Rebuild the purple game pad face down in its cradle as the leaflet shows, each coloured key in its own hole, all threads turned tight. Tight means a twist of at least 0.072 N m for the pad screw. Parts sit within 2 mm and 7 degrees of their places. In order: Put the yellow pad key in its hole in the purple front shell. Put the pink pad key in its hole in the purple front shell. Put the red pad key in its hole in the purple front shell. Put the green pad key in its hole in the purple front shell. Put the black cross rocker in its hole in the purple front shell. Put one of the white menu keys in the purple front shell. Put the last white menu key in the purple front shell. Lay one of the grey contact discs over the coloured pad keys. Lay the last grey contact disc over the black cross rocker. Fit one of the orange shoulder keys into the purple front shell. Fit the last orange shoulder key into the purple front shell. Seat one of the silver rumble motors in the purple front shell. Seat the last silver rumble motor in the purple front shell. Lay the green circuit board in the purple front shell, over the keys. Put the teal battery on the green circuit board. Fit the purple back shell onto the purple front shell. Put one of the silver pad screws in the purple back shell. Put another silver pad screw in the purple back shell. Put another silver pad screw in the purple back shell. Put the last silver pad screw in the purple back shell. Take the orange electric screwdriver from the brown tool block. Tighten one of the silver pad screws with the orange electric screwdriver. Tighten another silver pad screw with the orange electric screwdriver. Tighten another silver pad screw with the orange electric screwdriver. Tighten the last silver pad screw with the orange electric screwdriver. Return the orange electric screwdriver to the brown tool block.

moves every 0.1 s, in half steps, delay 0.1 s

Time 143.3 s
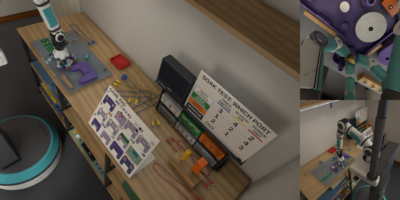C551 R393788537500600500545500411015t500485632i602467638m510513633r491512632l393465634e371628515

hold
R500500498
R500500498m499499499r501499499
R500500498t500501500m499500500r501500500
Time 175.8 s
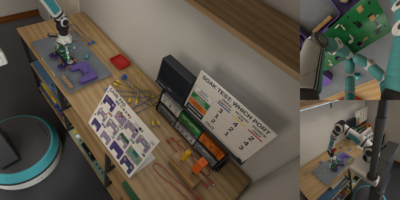C551 R395779564499600500577500563012t500486633i593470643m508511633r492511633l408470643e363629522

R510502490
R504506496
R500506498
hold
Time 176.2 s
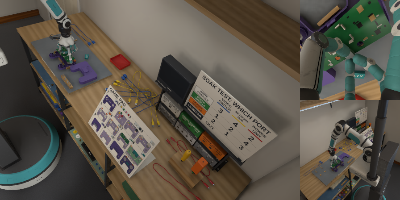C551 R398780561500600500577501564012t500486633i591471644m507511633r492511633l408470644e365630522

hold
hold
R500494498502502498500
R502490498502506498500
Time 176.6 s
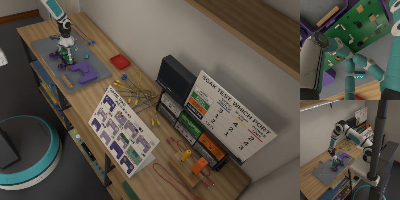C551 R398780562500600500578500563012t500486633i591471644m507511633r492511633l408470644e365629521

R502490498500506500500
R500492498500504502500
R500498498500502500500
R500504498500502500500
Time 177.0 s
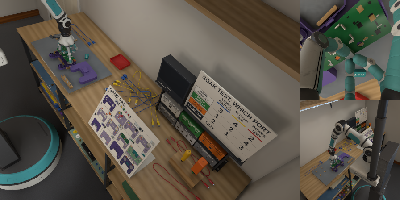C551 R398779562500600500580500560012t500486633i591471644m507511633r492511633l408470644e365629521

R500506498m499496498l501500500
hold
hold
Ri501500500l499500500
